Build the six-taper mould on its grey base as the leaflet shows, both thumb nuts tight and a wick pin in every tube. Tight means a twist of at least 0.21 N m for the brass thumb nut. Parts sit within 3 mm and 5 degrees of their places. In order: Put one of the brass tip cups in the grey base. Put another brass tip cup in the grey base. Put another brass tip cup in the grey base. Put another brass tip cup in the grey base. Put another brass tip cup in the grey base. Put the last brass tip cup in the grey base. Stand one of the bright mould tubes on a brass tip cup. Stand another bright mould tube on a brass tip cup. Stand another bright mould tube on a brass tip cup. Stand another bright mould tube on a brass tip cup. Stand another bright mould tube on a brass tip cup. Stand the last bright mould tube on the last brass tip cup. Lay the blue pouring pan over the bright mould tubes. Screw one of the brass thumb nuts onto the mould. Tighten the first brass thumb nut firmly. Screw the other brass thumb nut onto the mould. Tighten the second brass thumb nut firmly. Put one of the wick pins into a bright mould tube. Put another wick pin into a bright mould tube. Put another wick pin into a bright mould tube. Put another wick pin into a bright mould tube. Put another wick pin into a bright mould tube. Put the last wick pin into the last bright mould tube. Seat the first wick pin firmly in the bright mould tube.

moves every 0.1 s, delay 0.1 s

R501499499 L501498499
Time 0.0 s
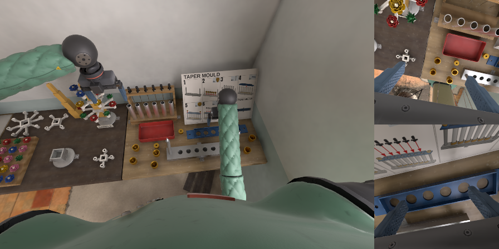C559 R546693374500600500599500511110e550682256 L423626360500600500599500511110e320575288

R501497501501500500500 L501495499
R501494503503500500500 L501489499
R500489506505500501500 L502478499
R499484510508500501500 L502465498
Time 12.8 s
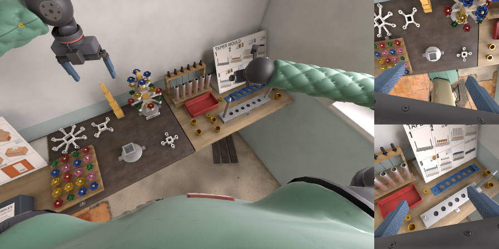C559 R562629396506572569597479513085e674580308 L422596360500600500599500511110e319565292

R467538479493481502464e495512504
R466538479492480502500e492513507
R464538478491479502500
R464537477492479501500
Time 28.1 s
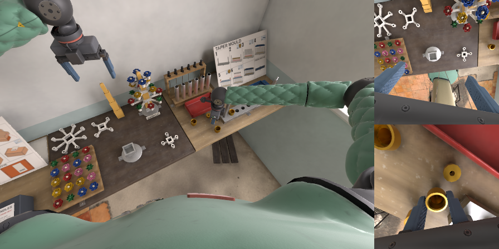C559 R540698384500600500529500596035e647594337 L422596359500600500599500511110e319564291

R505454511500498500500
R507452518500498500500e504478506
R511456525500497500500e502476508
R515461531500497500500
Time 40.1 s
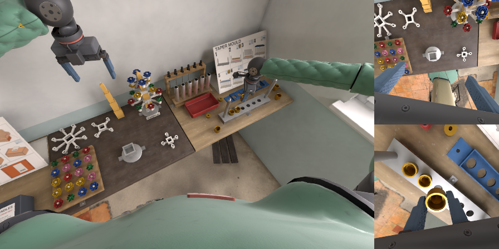C559 R586683409500600500517500599035e665578323 L422596359500600500599500511110e318565291

R503527499
R500517498
R499506498
hold
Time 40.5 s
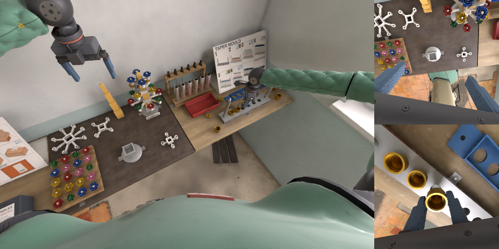C559 R588694408500600500517500599035e664582323 L422596359500600500599500511110e318564291

hold
hold
hold
hold
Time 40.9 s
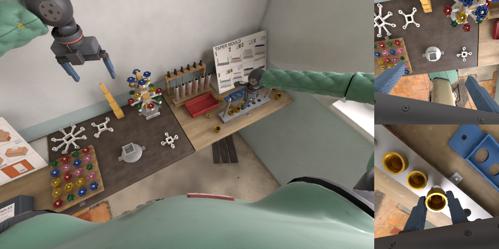C559 R588694408500600500517500599035e664582323 L422596359500600500599500511110e318564291

R498498500
hold
R498497499
hold
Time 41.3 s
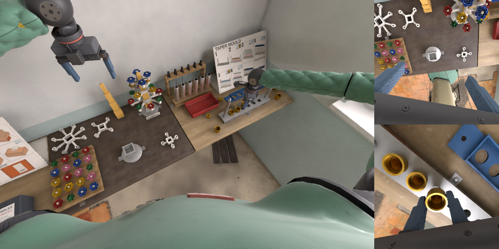C559 R588694408500600500517500599035e664582323 L422596359500600500599500511110e318564291

hold
hold
R500499499
R501501498
R501503498
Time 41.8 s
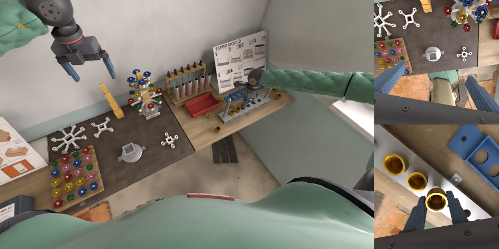C559 R588694408500600500517500599035e664582323 L422596359500600500599500511110e318564291

R500503498
R499503498
R500503499
R500503499
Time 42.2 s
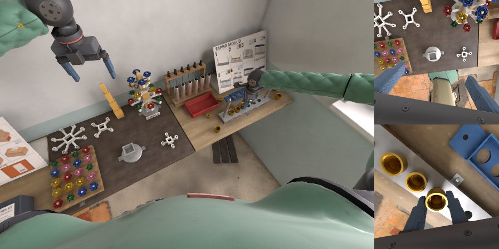C559 R588697408500600500517500599035e663583324 L422596359500600500599500511110e318564291

R499502499
R499503499
R499503499
R499503499
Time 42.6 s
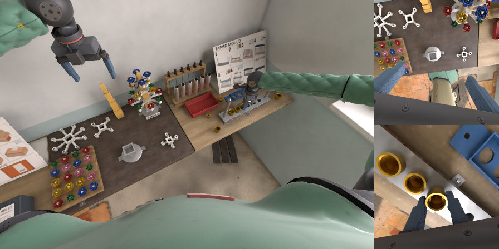C559 R588699408500600500517500599035e663584324 L422596359500600500599500511110e318564291

R499502499
R500503499
R500503499
R499498499
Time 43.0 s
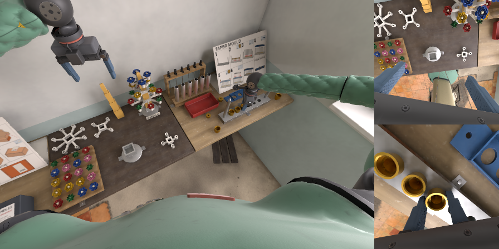C559 R588701408500600500517500599035e662585324 L422596359500600500599500511110e318564291

R500497499
hold
hold
hold
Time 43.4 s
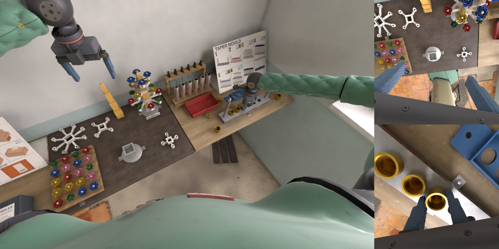C559 R588700408500600500517500599035e662585324 L422596359500600500599500511110e318564291

hold
R499498498500500500514
hold
hold
hold
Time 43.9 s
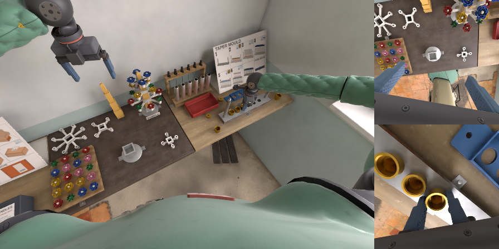C559 R588700408500600500517500599049e662585324 L422596359500600500599500511110e318564291

R500498499
R500492499
R500483499
R497472494
